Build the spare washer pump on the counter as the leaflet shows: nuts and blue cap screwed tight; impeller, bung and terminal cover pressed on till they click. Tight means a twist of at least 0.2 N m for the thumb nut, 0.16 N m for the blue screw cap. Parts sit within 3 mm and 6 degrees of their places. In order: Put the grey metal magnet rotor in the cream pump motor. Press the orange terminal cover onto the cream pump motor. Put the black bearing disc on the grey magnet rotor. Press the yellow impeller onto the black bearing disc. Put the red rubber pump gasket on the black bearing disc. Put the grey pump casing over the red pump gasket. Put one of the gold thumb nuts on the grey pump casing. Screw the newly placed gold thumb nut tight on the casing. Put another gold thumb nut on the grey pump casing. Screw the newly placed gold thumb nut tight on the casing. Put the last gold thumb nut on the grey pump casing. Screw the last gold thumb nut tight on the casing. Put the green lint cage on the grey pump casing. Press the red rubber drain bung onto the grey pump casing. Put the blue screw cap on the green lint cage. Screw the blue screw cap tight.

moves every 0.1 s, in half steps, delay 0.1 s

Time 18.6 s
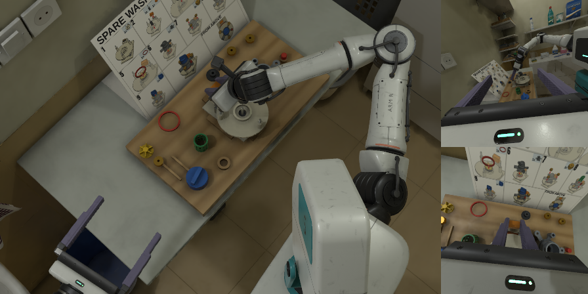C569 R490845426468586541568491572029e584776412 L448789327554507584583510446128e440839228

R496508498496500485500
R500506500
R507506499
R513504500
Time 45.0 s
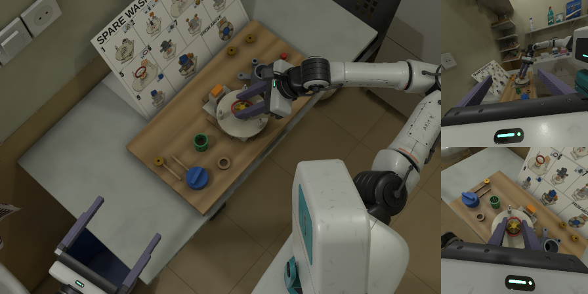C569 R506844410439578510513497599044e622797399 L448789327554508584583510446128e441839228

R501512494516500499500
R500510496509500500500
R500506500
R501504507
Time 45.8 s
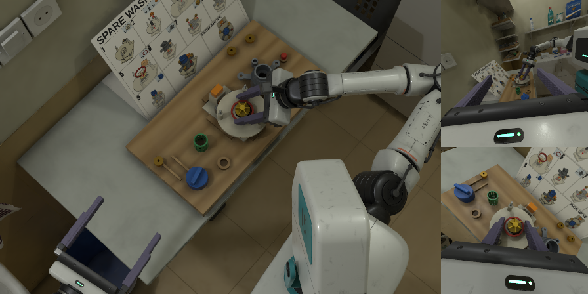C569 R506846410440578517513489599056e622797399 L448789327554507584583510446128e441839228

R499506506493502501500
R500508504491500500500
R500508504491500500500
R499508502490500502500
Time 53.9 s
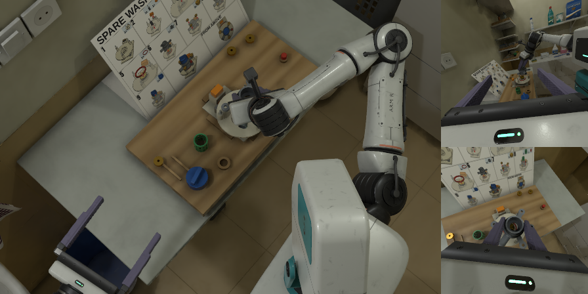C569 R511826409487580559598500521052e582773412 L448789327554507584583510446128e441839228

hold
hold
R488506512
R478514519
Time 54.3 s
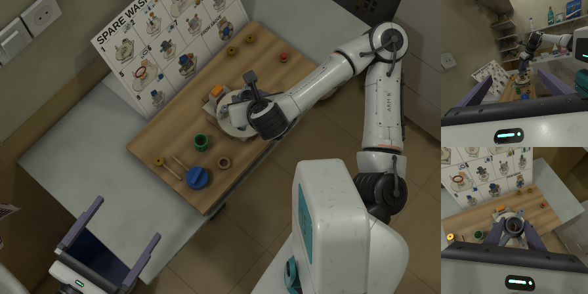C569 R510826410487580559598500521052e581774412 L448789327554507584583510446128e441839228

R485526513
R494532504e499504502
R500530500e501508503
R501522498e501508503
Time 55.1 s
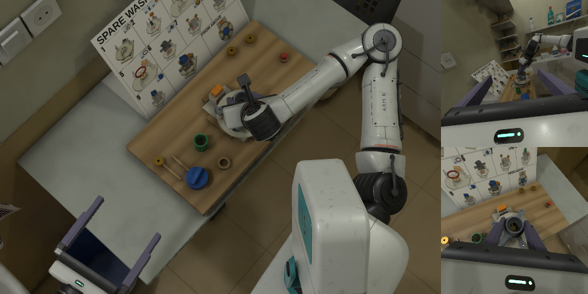C569 R508835412487580559598500521052e580776412 L448789327554507584583510446128e440839228

R500508500
R497516501
R497516501
R500512500
hold
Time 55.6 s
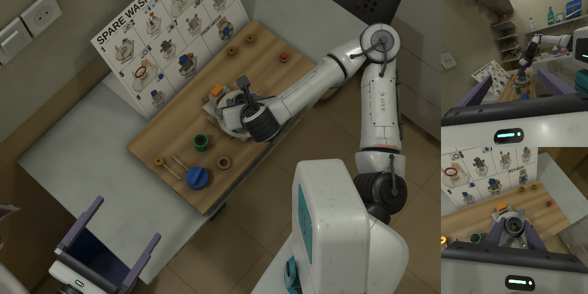C569 R508838412488580559598500521052e579777413 L448789327554507584583510446128e440839228

hold
hold
R500504500500500500514
hold
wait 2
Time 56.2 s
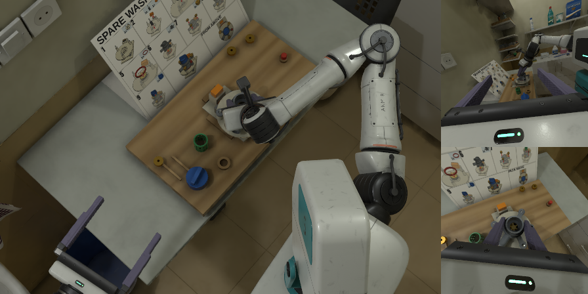C569 R508838412487580559598500521066e579777413 L448789327554507584583510446128e440839228

hold
hold
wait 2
R499478502498492495500
R498456505497484488500
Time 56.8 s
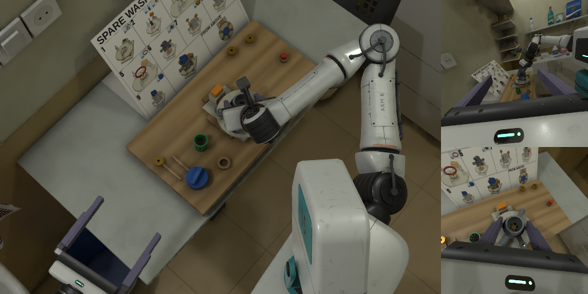C569 R508836412487580558597498523066e580777412 L448789327554507584583510446128e440839228

R497444521494468475500
R498446539490450465500
R494472557488436459500
R492502567489428457478e518504499
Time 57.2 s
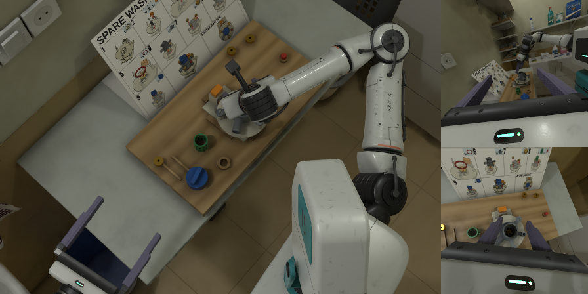C569 R507826418489586550585482550066e585775412 L448789327554507584583510446128e440839228

R493522567489424457500
R494530561487422461500
R494536557485422465500
R494536557486420469500
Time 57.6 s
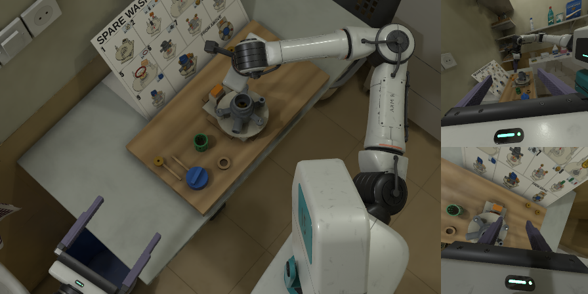C569 R506831433493594534535471589046e585777412 L448789327554507584583510446128e441839228

R493538554484418473500
R494540552484416477500
R494542557482416481500e463508503
R494544561483418484500
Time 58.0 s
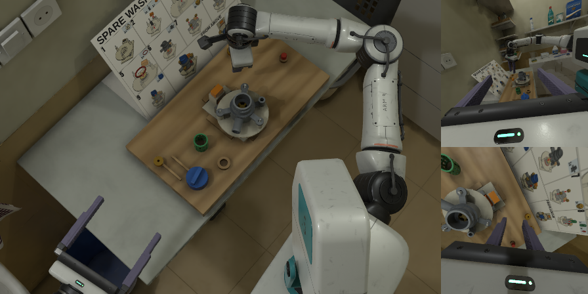C569 R505840445496599516471483594044e578780413 L448789327554507584583510446128e441839228

R492542560483424488500
R493542558486434492500
R494534548491452496500
R495526535495470498500
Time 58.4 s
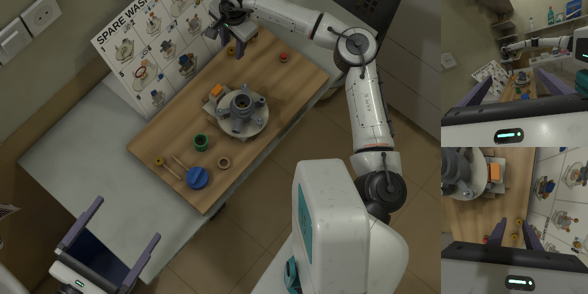C569 R503850458499600502426498567044e564784413 L448789327554508584583510446128e441839228

R498512519498484499500
R499504506
hold
hold
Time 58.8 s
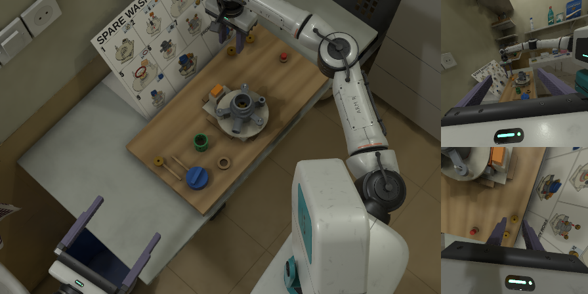C569 R503852461500600499419500559044e560785413 L448789327554508584583510446128e441839228

R500514500
R502530501
R502534501501502498500
R500528500
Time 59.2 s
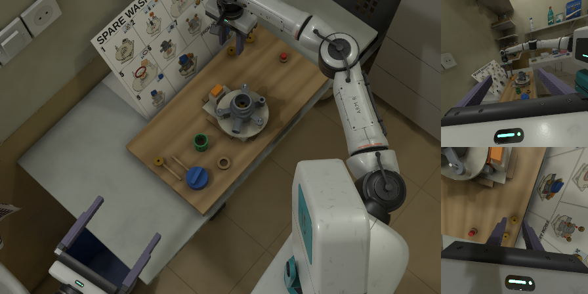C569 R503857461500600500420500560044e561787413 L448789327554507584583510446128e441839228

R500522500
R500516500
R502508501
R500502500
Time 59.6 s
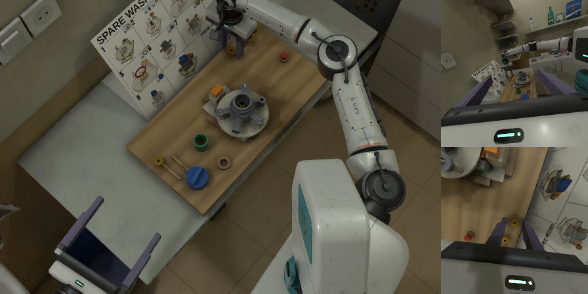C569 R503861461501600500420500560044e560789413 L448789327554507584583510446128e441839228

hold
R500500500500500500460
R500500500500500500460
R500500500500500500460
R500500500500500500468
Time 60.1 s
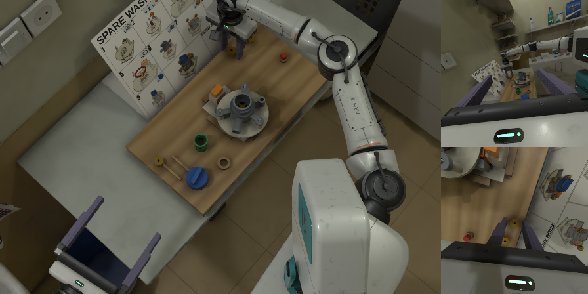C569 R503861461500600500420500560025e560789413 L448789327554507584583510446128e441839228

hold
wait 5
R502480490500494500500
R506460477500484500500
R515444454500466500500
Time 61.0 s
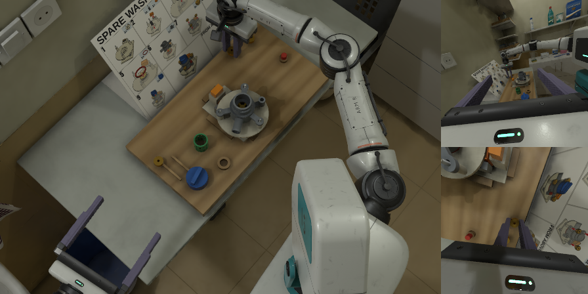C569 R504857459500600501416500555024e564787413 L448789327554507584583510446128e441839228

R520438432500448500500
R521436420498434499500
R525434412496422498500e554472496
R526436409496412498500
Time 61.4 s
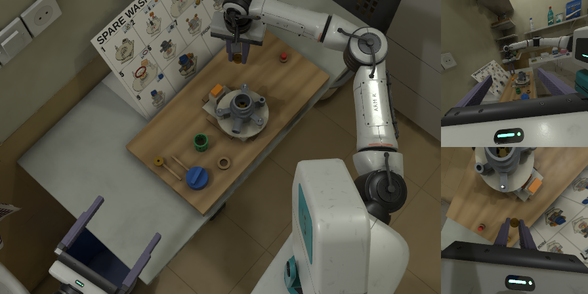C569 R508843442500600501400500509024e578781414 L448789327554507584583510446128e441839228

R526438409498408499500
R525440408496406498500
R525444406497406497500
R528452401499410497500
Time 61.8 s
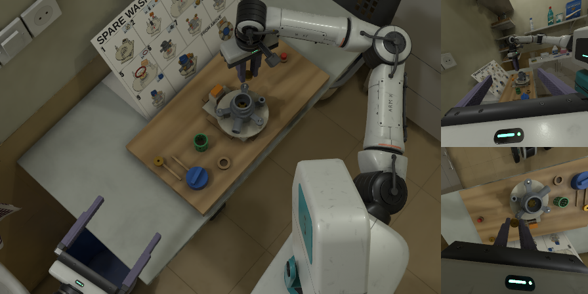C569 R514829422500600501419500442024e587779412 L448789327554507584583510445128e441839228

R529464399498416499500
R526494409496430498500e520496496
R521526426496444498500
R512542455496460498500
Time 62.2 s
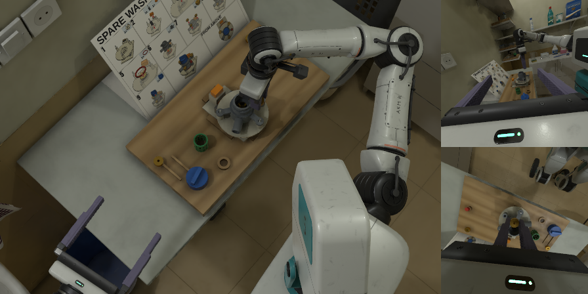C569 R519828402500600501460501408024e592779411 L448789327554507584583510446128e441839228

R504542482498474499500
R501526494
R499510497
hold
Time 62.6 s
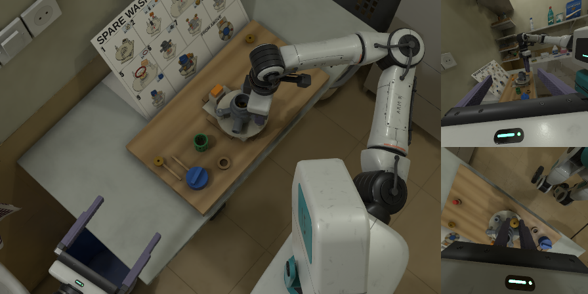C569 R520834400500600500471500404024e592781412 L448789327554507584583510446128e441839228

hold
R499504502500486500500
R499508502500472500500
R497508501500468500500
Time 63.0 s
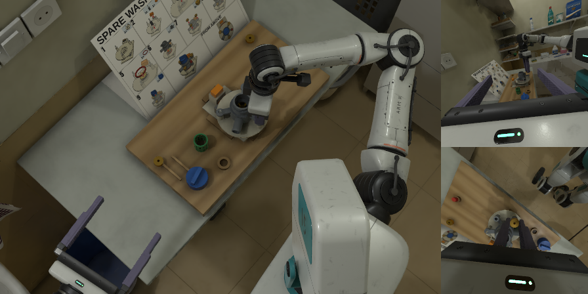C569 R519835400500600500485500401024e592781412 L448789327554507584583510446128e441839228

R498510499500470500500
R500512500500480500500
R500514500500492500500
R500514500
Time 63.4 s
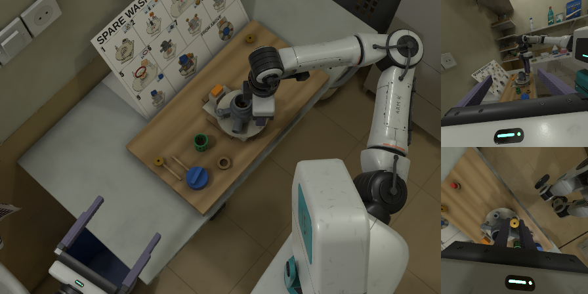C569 R519838400500600500497500400024e592783412 L448789327554507584583510446128e441839228

R500514500
hold
R499502502502500501500
hold
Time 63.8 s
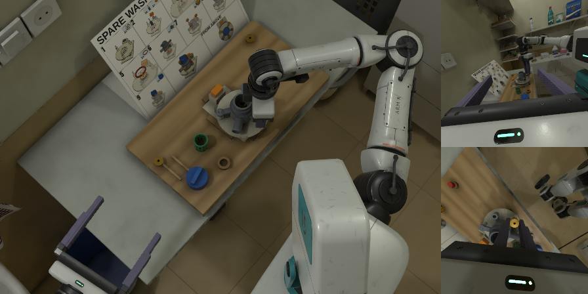C569 R519839400500600500497500400024e592783412 L448789327554507584583510446128e441839228

hold
R499500502500546500500
R499500502500592500500e503494499
R499500502502608501500
R499500502500610500500
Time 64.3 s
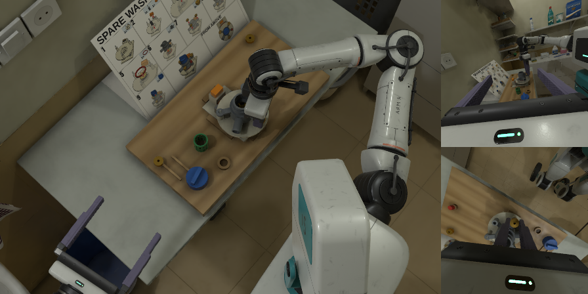C569 R519839400500600500436500423024e593782412 L448789327554507584583510446128e441839228

R499500502500608500500e503494499
R500500500500608500500
R500500500500608500500
R500500500500608500500
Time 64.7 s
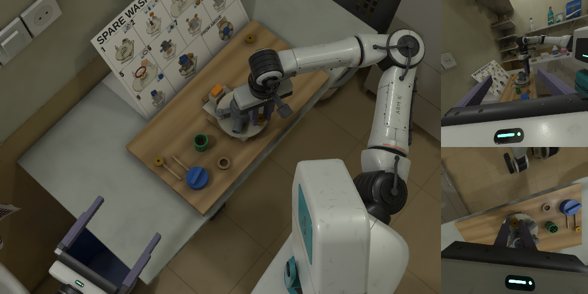C569 R519839400500600500401500485024e593782412 L448789327554507584583510446128e441839228

R499500502500608500500e501492498
R499500502500608500500
R499500502500608500500
R499500502500610500500
